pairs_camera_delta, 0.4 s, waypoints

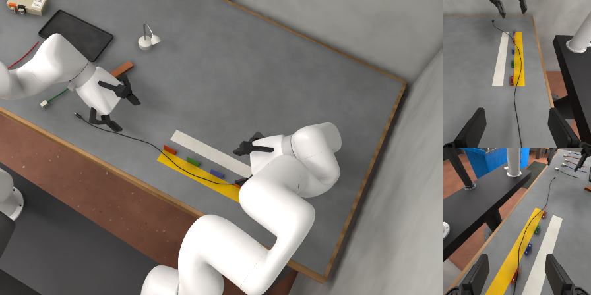R 53 53 1311, -78 29 55, -4 -91 42, 81. L -267 -92 1354, 60 61 51, -45 79 -41, 87. Camera 2161, 8 -43 -90

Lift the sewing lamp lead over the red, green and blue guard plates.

R: position x=+1 y=-1 z=-2 rotation rx=-0.2 ry=+0.2 rz=-0.1 grip=+8 | L: position x=-1 y=-2 z=-4 rotation rx=-0.4 ry=+0.6 rz=-0.1 grip=+2
